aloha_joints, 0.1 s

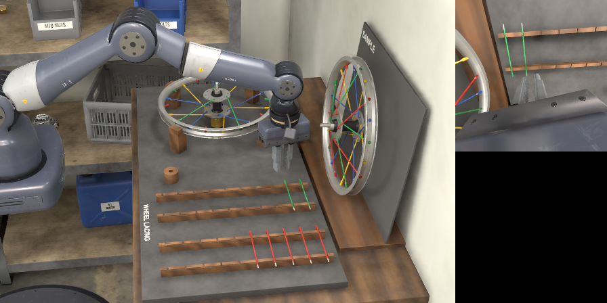R joints 12 68 35 0 78 67, 691 -137 96, -1 0 -100, -98 -18 1, 14. Torso joints 542. Base. Camera 334 -1432 1036, 14 82 -56, 98 -17 0
[0.213, 1.179, 0.615, -0.001, 1.354, 1.178, 0.13, 0.542, 0.000, 0.000, 0.000]

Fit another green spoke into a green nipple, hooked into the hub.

[0.270, 1.257, 0.501, 0.006, 1.385, 1.303, 0.13, 0.542, 0.000, 0.000, 0.000]
